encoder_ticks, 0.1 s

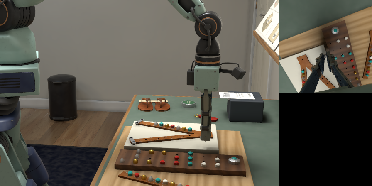R joints 36 50 8 85 -10 45 0, 524 -294 81, 1 -1 -100, -40 -91 1, 11. Torso joints 403. Base. Camera 119 -1340 498, 20 94 -27, 98 -21 0
2460,2619,2144,3013,1937,2556,2047,11,403,0,0,2048

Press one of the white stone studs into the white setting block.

2429,2569,2135,3116,1950,2510,2107,0,403,0,0,2048
